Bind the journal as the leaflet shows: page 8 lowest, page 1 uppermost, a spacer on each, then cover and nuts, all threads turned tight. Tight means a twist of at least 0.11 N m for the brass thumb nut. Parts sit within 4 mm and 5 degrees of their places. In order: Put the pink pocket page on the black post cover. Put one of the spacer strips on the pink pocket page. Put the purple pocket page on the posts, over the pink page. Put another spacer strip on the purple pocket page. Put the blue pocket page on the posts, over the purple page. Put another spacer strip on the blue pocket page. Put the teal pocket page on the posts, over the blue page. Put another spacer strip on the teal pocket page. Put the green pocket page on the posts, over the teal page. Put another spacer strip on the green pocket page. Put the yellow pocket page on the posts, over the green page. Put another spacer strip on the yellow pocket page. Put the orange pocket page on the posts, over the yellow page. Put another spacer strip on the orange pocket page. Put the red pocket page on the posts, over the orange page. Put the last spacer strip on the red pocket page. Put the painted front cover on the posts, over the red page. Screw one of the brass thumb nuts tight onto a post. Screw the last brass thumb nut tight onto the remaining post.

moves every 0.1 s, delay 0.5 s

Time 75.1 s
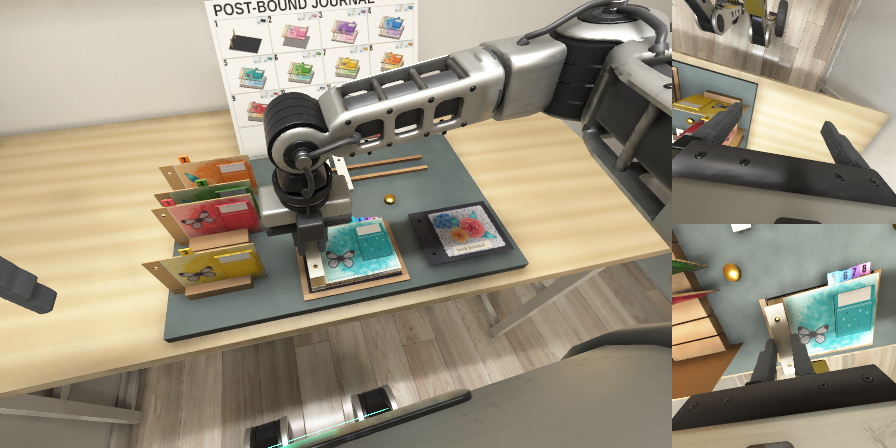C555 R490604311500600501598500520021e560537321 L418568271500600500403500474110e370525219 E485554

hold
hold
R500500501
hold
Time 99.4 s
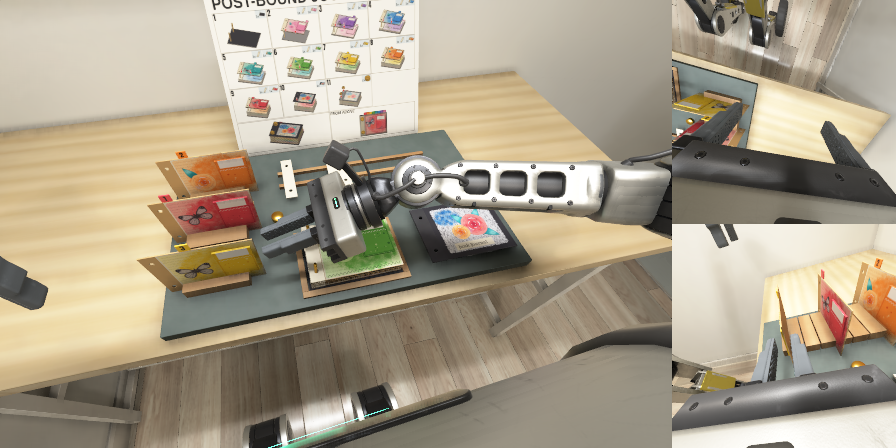C555 R473591304408534481479500598020e592562300 L418565271500600500403500474110e370524219 E485554

R497501499500500500480
hold
hold
hold
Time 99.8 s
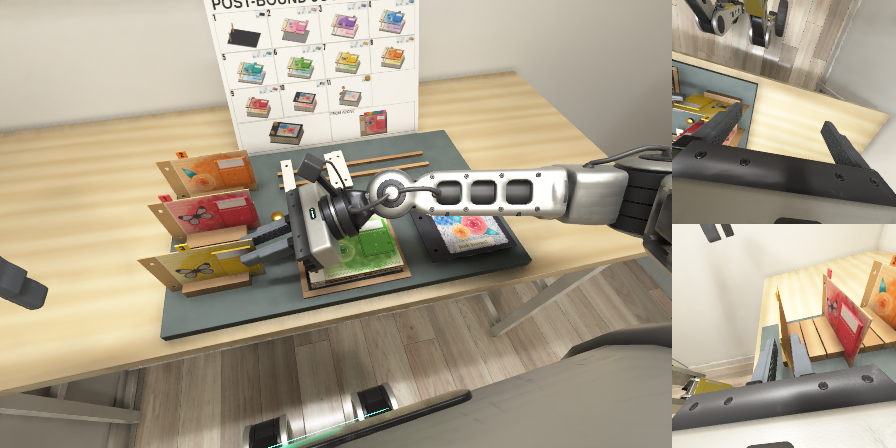C555 R465594303408534481479500598020e586564304 L418565271500600500403500474110e370524219 E485554

R502498500
R508490502
R516481504
R530473506
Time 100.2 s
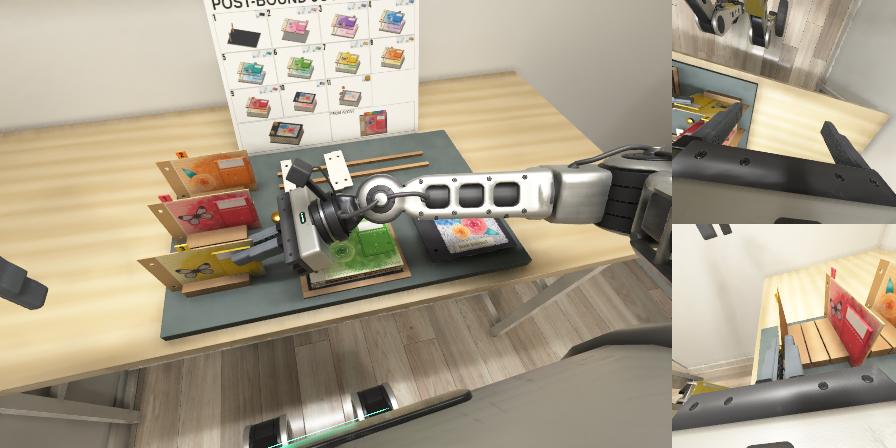C555 R464595302408534481479500598004e585564304 L418565271500600500403500474110e370524219 E485554

R542470509
R550475510
R553483511
R553490511498500500500
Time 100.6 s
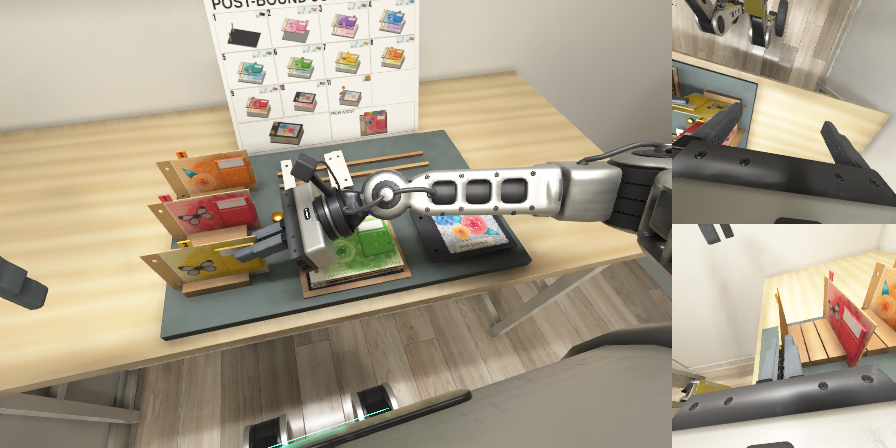C555 R467590303408534481479500598004e588561303 L418565271500600500403500474110e370524219 E485554

R550494511494500498500
R540497509484501495500
R528499508474503492500
R519501508467504489500
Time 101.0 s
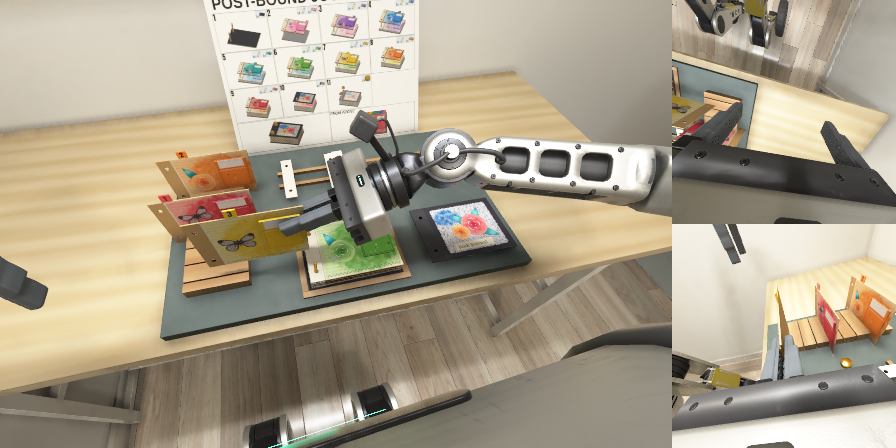C555 R488580308408534481480500598004e605553293 L418565271500600500403500474110e370524219 E485554

R515502509464504488500e495497509
R512504510464504488500e492499512
R511505511464504488500
R509507511464504488500
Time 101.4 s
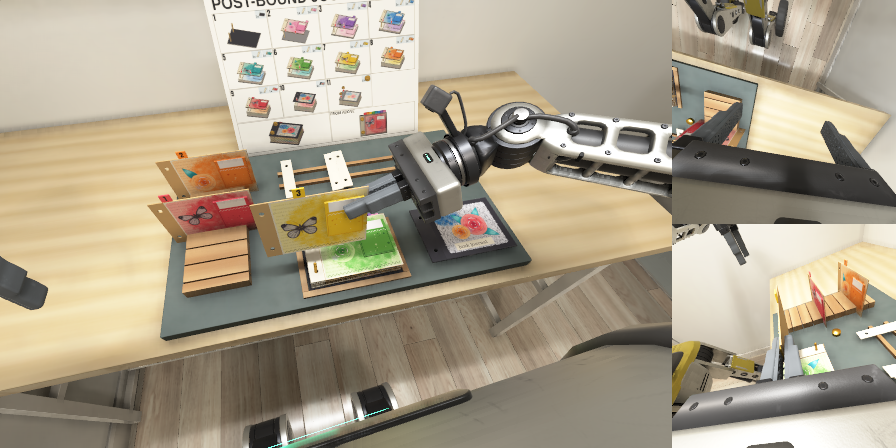C555 R505578311410536475483523596004e614546285 L418565271500600500403500474110e370524219 E485554

R508509511464505487500
R506512510464505487500
R504514508466504488500
R503518506472503491500
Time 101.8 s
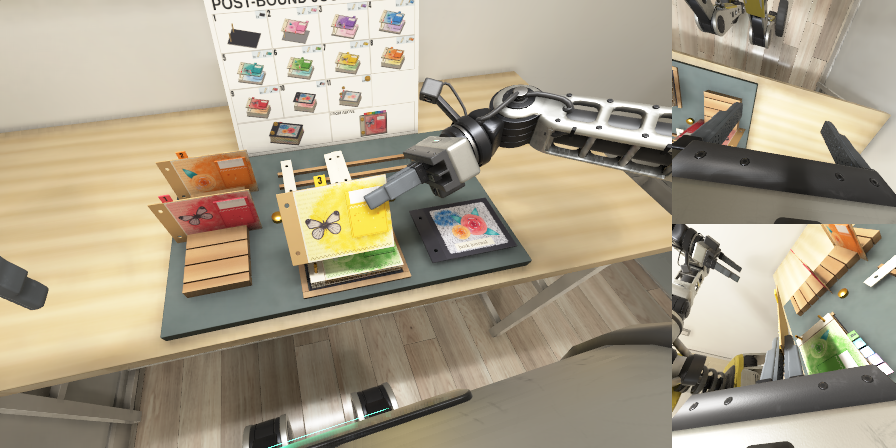C555 R511580316414534461496571570004e611546290 L418566271500600500403500474110e370524219 E485554

R502519504480503493500
R501516502489502496500
R500510501
R500505500
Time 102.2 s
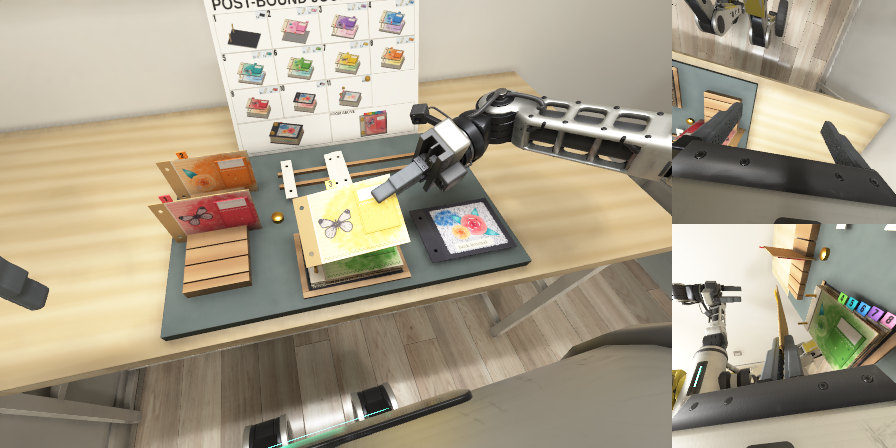C555 R514585320417526450515596524004e605550295 L418566271500600500403500474110e370524219 E485554

hold
hold
R500500500
hold
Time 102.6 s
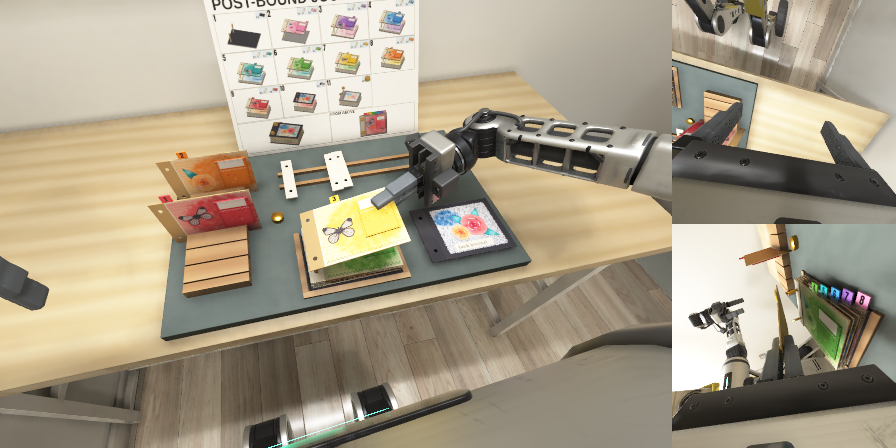C555 R514591321417521448522598504004e602554297 L418566271500600500403500474110e370524219 E485554

hold
R500505500
R499509500
R498510500
R498509501
R501506499
R503503498
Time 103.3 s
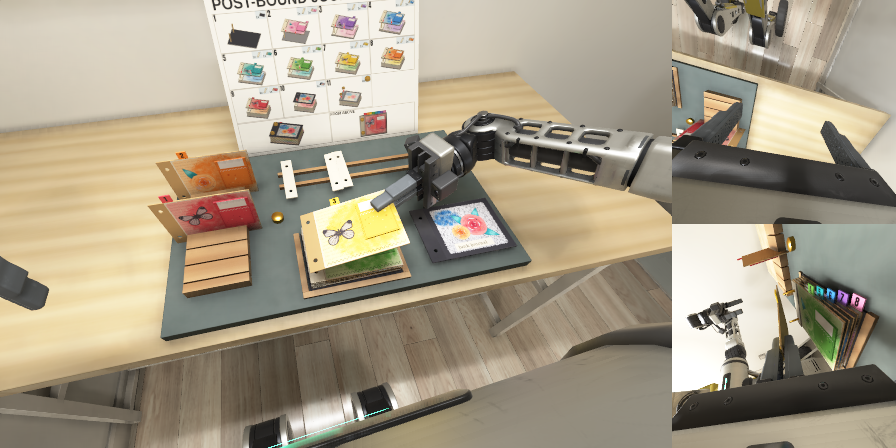C555 R514592321417521448522597505004e602554297 L418566271500600500403500474110e370524219 E485554

R502503499
R500503501
hold
hold
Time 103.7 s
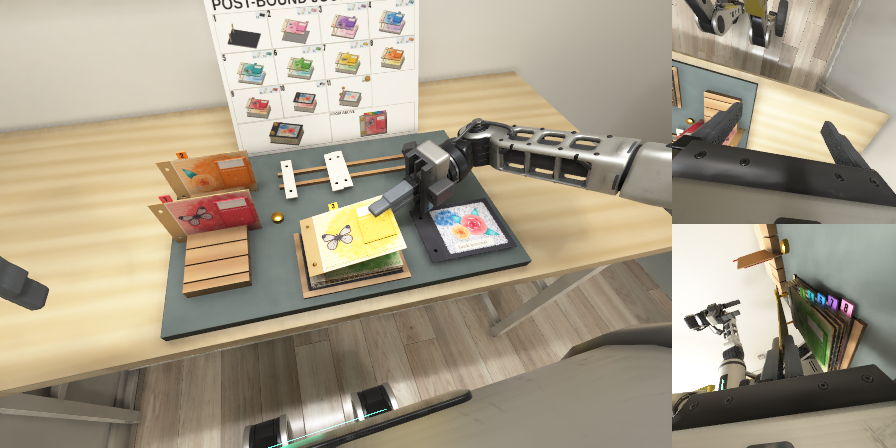C555 R514596321417521448522598505004e600556297 L418566271500600500403500474110e370524219 E485554

R500500500
hold
hold
R501503499
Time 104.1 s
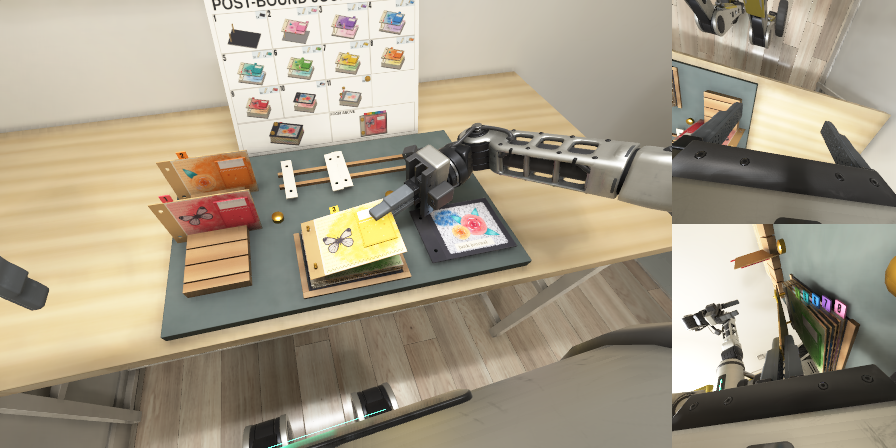C555 R514597321417521448521598505004e600556297 L418566271500600500403500474110e370524219 E485554

R502505498
hold
R501502499500499499530
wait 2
R500500500
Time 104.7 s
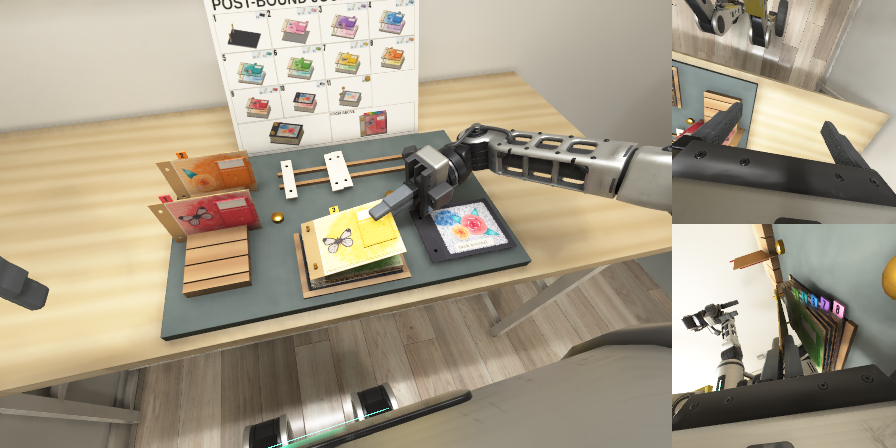C555 R514598321417521448521598505004e600557297 L418566271500600500403500474110e370524219 E485554

R501500500
R506499503
R513498507
R519496512501501498500
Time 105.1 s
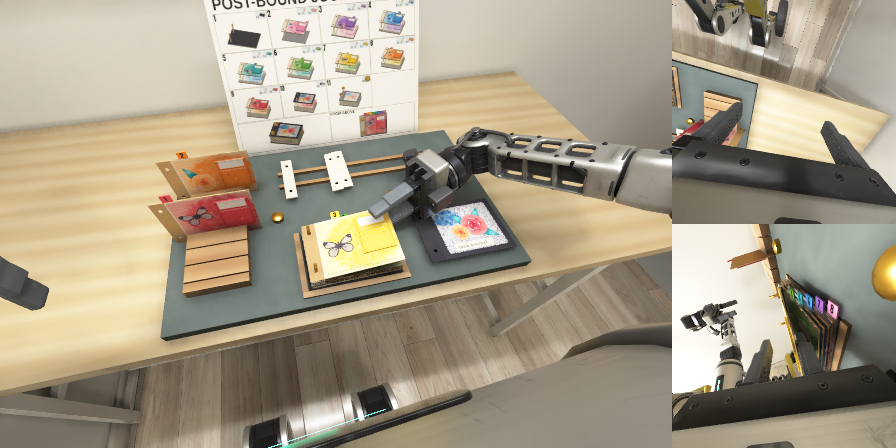C555 R515598320417521448522598505034e600557297 L418566271500600500403500474110e370524219 E485554

R522495516503501494494
R514494519507502485500
R502495520510504476500e505473508
R489496523513505470500e498473513
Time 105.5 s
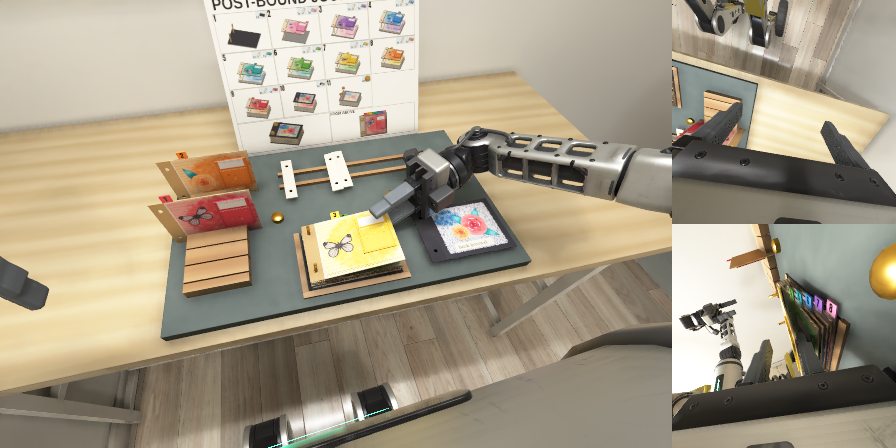C555 R516598321417521448522597505034e601556297 L418566271500600500403500474110e370524219 E485554

R481497527514505467500e486476521
R474498531514506467500
R470499533515506467500
R469502534515506466500
